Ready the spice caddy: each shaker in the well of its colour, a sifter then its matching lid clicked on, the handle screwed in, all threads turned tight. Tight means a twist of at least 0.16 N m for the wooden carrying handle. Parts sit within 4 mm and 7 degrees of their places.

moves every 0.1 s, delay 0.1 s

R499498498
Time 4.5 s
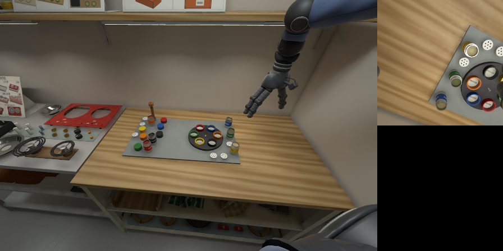C539 R592596393500600500405500470152t500408677i515590678m485590678e654476308

B501503497
B503510490
B506521481
B509531471
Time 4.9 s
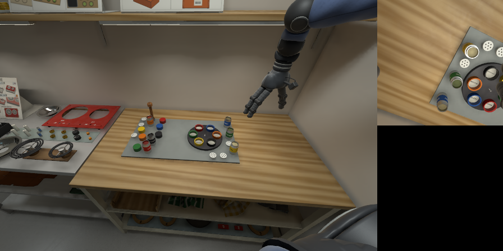C539 R591596393499600500405499470152t500408677i515590678m485590678e653475310

R496497498 B512540462
B516548454
B518556447
B520562441
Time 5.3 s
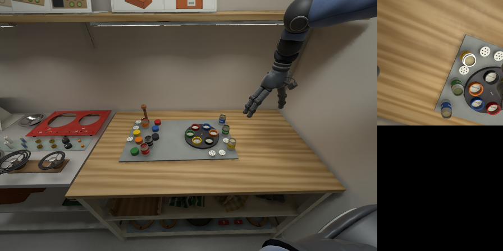C539 R591596393499600500405499470152t500408677i515590678m485590678e655475312

B522566437
B523566436
B522567436
B522566437
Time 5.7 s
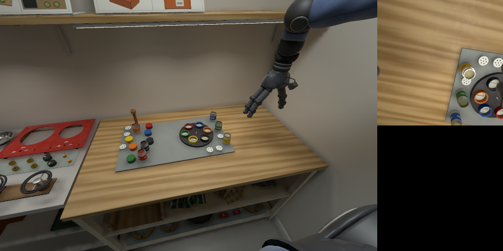C539 R592596393499600500405499470152t500408677i515590678m485590678e654476309

B520561442
B519557445
B516551452
B513542460
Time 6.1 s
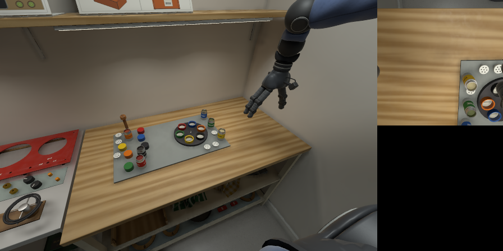C539 R593596393499600500405500470152t500408677i515590678m485590678e656476311

B510532470
B507523479
B503511489
hold
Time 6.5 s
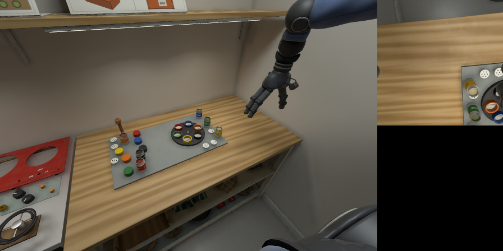C539 R593596393500600500405500470152t500408677i515590678m485590678e656476309

hold
hold
hold
R497497498
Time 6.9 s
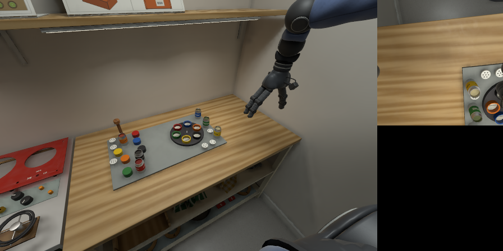C539 R592596393499600500405500470152t500408677i515590678m485590678e654476308

hold
hold
R501499498
R501499498
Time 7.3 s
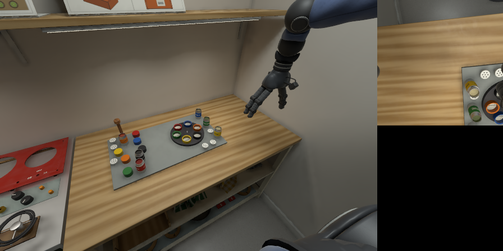C539 R592596393500600500405500470152t500408677i515590678m485590678e654476308

R501498498
R501498498500500501500
R502497497
R503498497501501501500
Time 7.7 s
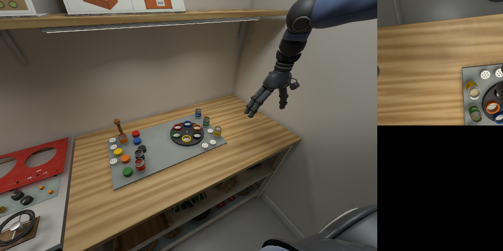C539 R593596393499600500405499470152t500408677i515590678m485590678e656477307

R503498497
R504498496500500501500
R504498496500500501500
R504498497
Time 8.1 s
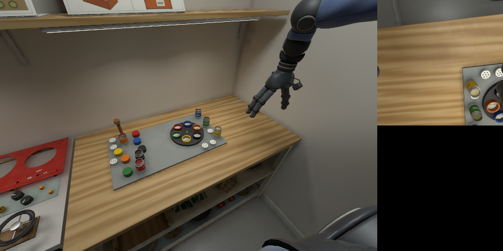C539 R595595392497600500404497471152t500408677i515590678m485590678e658478305

R504497496501501501500e506504494
R505497496501501502500e508505492
R506498495
R506498495500500502500
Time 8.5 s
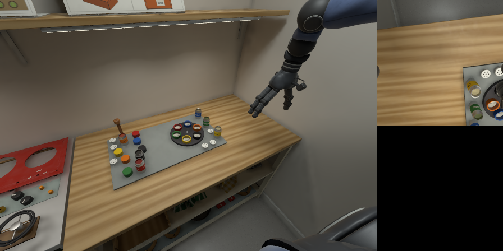C539 R597595391495600502404496472152t500408677i515590678m485590678e661480302

R505499495500500502500
R505499496500501502500
R506499495501501502500
R506499494501500502500
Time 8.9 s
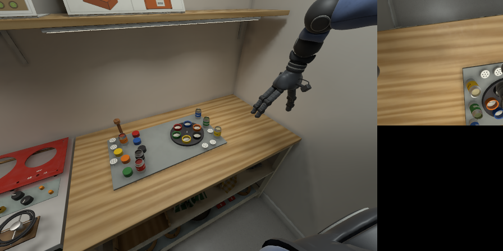C539 R600595389492600502404492472152t500408677i515590678m485590678e665483298

R506499494500500502500
R505499495500500503500e509509492
R505500495500500503500
R505501494501500503500
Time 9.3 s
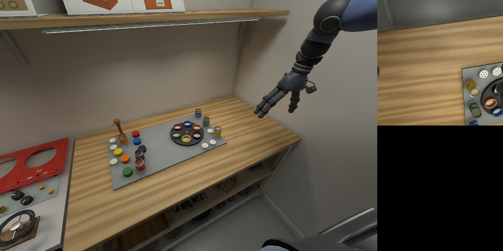C539 R602596388487599502405488472152t500408677i515590678m485590678e669487294

R505501494501500503500
R504501494501500503500
R503502494500500503500
R502502494500500503500
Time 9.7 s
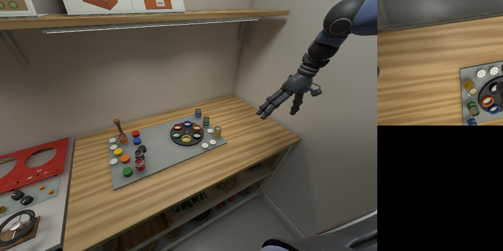C539 R604597386483598503405484472152t500408677i515590678m485590678e674492290

R502502494501500504500
R502502494501499504500
R501503494500499504500e512520493
R500504494500499504500e511520495
